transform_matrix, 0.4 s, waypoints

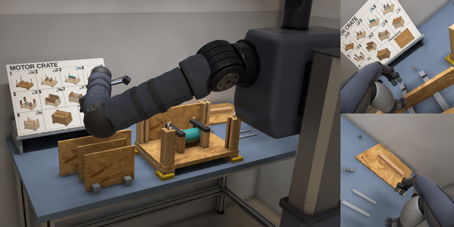R 602 -438 201, 0 0 -100, 100 -1 0, 63, tips 15 8 124, 24 85 125, 6 85 125, -10 40 66, -21 39 59. L 587 377 203, -1 0 -100, -100 -1 1, 34, tips 15 -22 125, 24 -71 126, 7 -71 126, -10 -40 66, -22 -39 60. Base. Camera -696 806 737, 81 -47 -35, -49 -87 4
right matrix: 0.013 1.000 0.000 0.602 1.000 -0.013 -0.003 -0.438 -0.003 0.000 -1.000 0.201; gripper: 0.063; thumb: 0.015 0.008 0.124; index: 0.024 0.085 0.125; middle: 0.006 0.085 0.125; ring: -0.010 0.040 0.066; little: -0.021 0.039 0.059
left matrix: 0.012 -1.000 -0.009 0.587 -1.000 -0.012 -0.005 0.377 0.005 0.009 -1.000 0.203; gripper: 0.034; thumb: 0.015 -0.022 0.125; index: 0.024 -0.071 0.126; middle: 0.007 -0.071 0.126; ring: -0.010 -0.040 0.066; little: -0.022 -0.039 0.060
base: 0.000 0.000 0.000

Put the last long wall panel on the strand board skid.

right matrix: 0.013 1.000 0.000 0.603 1.000 -0.013 -0.003 -0.439 -0.003 0.000 -1.000 0.200; index: 0.024 0.085 0.126; ring: -0.010 0.040 0.065
left matrix: 0.012 -1.000 0.002 0.587 -1.000 -0.012 0.004 0.379 -0.004 -0.002 -1.000 0.128; thumb: 0.014 -0.022 0.125; index: 0.023 -0.071 0.126
